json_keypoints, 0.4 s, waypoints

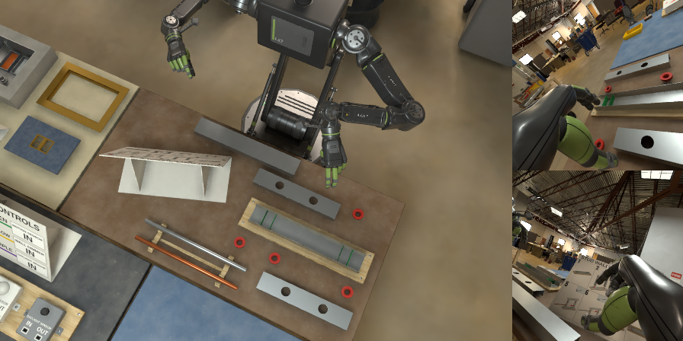R 331 -302 200, 45 67 -58, 59 27 76, 35, tips 15 12 125, 15 81 126, 6 44 74, -10 40 66, -22 39 59. L 482 317 206, 27 14 -95, -77 -55 -31, 83, tips 15 2 124, 24 -96 126, 6 -95 125, -10 -40 67, -22 -39 60. Base. Camera 1114 360 1710, -33 -16 -93, -44 90 0
{"right": {"points": [276.4, -382.7, 270.1, 314.8, -309.4, 178.9, 347.1, -294.6, 221.1], "thumb": [15.1, 12.4, 124.7], "index": [14.8, 81.4, 125.5], "middle": [6.3, 43.8, 74.2], "ring": [-9.8, 40.4, 65.9], "little": [-21.6, 39.4, 59.2]}, "left": {"points": [449.4, 300.1, 320.5, 442.5, 289.0, 190.6, 521.8, 345.8, 222.0], "thumb": [15.1, 1.8, 124.3], "index": [23.9, -95.9, 125.6], "middle": [5.8, -95.5, 125.3], "ring": [-9.9, -40.1, 66.5], "little": [-21.6, -38.9, 60.1]}, "base": [0.0, 0.0, 0.000]}

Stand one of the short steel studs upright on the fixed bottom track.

{"right": {"points": [276.6, -382.8, 270.1, 315.0, -309.5, 179.0, 347.2, -294.8, 220.9], "thumb": [15.1, 11.8, 124.7], "index": [14.8, 81.2, 125.5], "middle": [6.3, 43.6, 73.9], "ring": [-9.8, 39.7, 65.2], "little": [-21.4, 39.4, 59.2]}, "left": {"points": [495.5, 228.9, 253.4, 460.0, 258.4, 131.5, 555.5, 286.8, 153.2], "thumb": [15.1, 2.2, 124.3], "index": [23.8, -95.9, 125.6], "middle": [5.9, -95.7, 125.3], "ring": [-10.0, -41.0, 66.0], "little": [-21.4, -38.9, 60.2]}}
